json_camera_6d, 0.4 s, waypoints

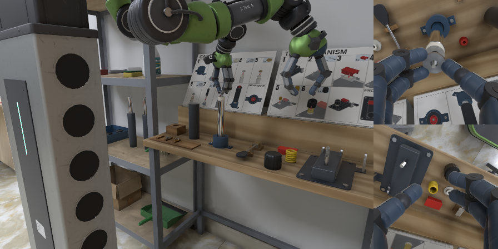R 316 -95 656, 1 97 24, -99 -2 15, 30, tips 0 -24 145, 12 23 147, -12 23 147. L 140 -137 958, 3 98 22, -46 -18 87, 14, tips 0 15 145, 12 -18 146, -12 -14 146. Base. Camera 337, -1 -97 -24
{"right": {"position": [0.316, -0.095, 0.656], "rotation": [-0.151, 0.241, -0.959, -0.988, -0.024, 0.149], "gripper": 0.030, "thumb": [0.000, -0.024, 0.145], "index": [0.012, 0.023, 0.147], "middle": [-0.012, 0.023, 0.147]}, "left": {"position": [0.140, -0.137, 0.958], "rotation": [-0.885, 0.130, -0.447, -0.464, -0.178, 0.868], "gripper": 0.014, "thumb": [0.000, 0.015, 0.145], "index": [0.012, -0.018, 0.146], "middle": [-0.012, -0.014, 0.146]}, "base": [0.000, 0.000, 0.000]}

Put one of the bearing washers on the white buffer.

{"right": {"position": [0.316, -0.095, 0.656], "rotation": [-0.151, 0.241, -0.959, -0.988, -0.023, 0.150], "gripper": 0.030, "thumb": [0.000, -0.024, 0.145], "index": [0.012, 0.023, 0.147], "middle": [-0.012, 0.023, 0.147]}, "left": {"position": [0.140, -0.125, 0.961], "rotation": [-0.884, 0.134, -0.447, -0.465, -0.177, 0.867], "gripper": 0.000, "thumb": [0.000, 0.007, 0.142], "index": [0.012, -0.008, 0.143], "middle": [-0.012, -0.009, 0.144]}, "base": [0.000, 0.000, 0.000]}
